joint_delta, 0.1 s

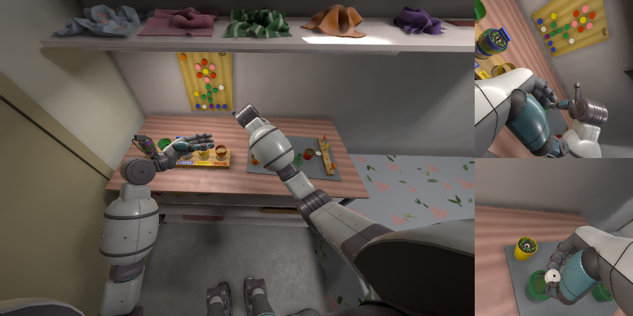R joints 39 15 -26 93 -13 -106 75, 724 -223 105, 0 0 -100, 50 -87 0, 20, tips 20 38 152, 33 79 154, 8 79 153. L joints 10 14 -3 127 59 -64 80, 551 38 298, 8 -100 0, -85 -7 51, 79, tips 21 -8 153, 33 -108 155, 9 -108 155. Torso joints 553. Base. Head -8 53. Camera 121 -11 745, 60 -9 -80, -15 -99 0

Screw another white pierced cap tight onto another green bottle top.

R505517496527526500470485t503521494i498489497m500491497 L546503481482505421592501t500500500i500500500m500500500 B500500500
